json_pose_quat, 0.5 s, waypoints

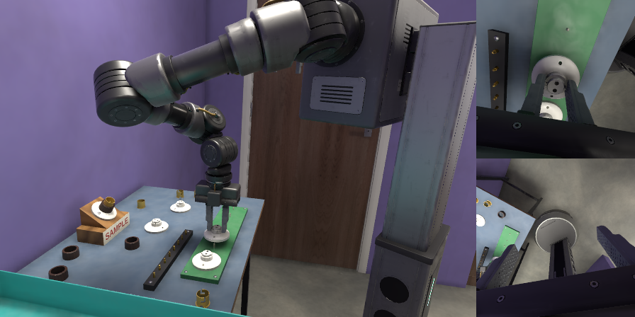R 454 -239 484, 0 0 -100, -26 -97 0, 110. L 290 276 61, 0 0 -100, -85 -52 0, 29. Camera -242 795 453, 64 -72 -26, -74 -68 4
{"right": {"position": [0.454, -0.239, 0.484], "rotation": [0.001, -0.991, 0.131, 0.000], "gripper": 0.110}, "left": {"position": [0.290, 0.276, 0.061], "rotation": [0.002, -0.872, 0.490, 0.000], "gripper": 0.029}}

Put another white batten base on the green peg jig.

{"right": {"position": [0.453, -0.239, 0.485]}, "left": {"position": [0.289, 0.276, 0.047], "rotation": [0.002, -0.871, 0.490, -0.001], "gripper": 0.000}}
